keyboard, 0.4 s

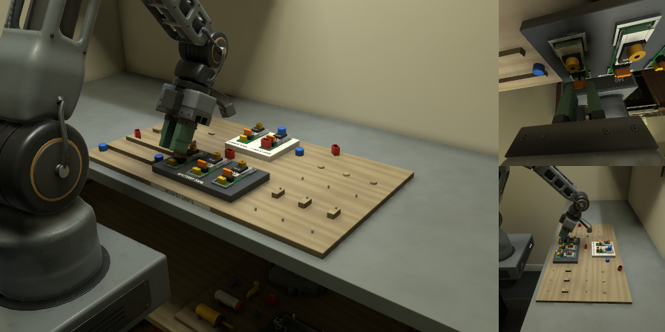R -146 354 843, -31 87 -38, 77 0 -63, 18. Base. Camera 426, -1 43 90, 100 2 0

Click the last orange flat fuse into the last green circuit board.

> d1 f3 x9
